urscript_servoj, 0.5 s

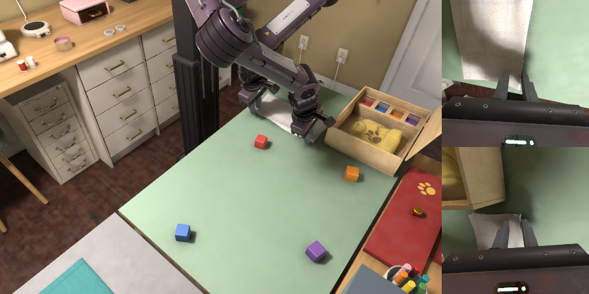R joints 70 32 -117 90 -31 -11 -36, 444 -62 21, 13 34 -93, -3 -94 -34, 22. L joints 65 -19 -125 83 -75 -17 15, 218 -48 19, 2 24 -97, -7 -97 -24, 22. Torso joints 854. Base. Camera 688 -844 759, -44 54 -72, 79 62 -1
servoj([1.2276, 0.5594, -2.0396, 1.5692, -0.5471, -0.1901, -0.6209]) # right
rq_move(203) # right
servoj([1.1400, -0.3230, -2.1796, 1.4570, -1.3174, -0.3047, 0.2592]) # left
rq_move(203) # left
set_torso([0.854])
set_base([0.000, 0.000, 0.0000])

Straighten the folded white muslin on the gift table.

servoj([1.2319, 0.5659, -2.0379, 1.5785, -0.5513, -0.1908, -0.6194]) # right
servoj([1.1456, -0.3218, -2.1728, 1.4633, -1.3242, -0.3009, 0.2621]) # left
set_base([0.000, 0.000, 0.0003])
